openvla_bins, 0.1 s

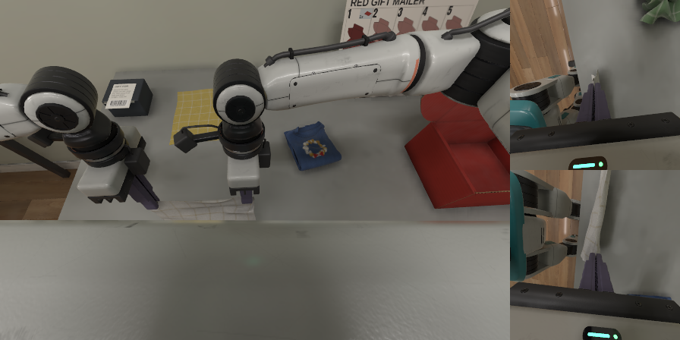R -19 60 461, 1 60 80, -6 -80 60, 2. L -229 72 454, 1 60 80, -6 -80 60, 2. Base. Head 0 62. Camera 565, 0 -47 -88

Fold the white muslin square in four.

128 125 134 128 128 128 0 128 125 134 127 128 128 0 128 128 128 128 128
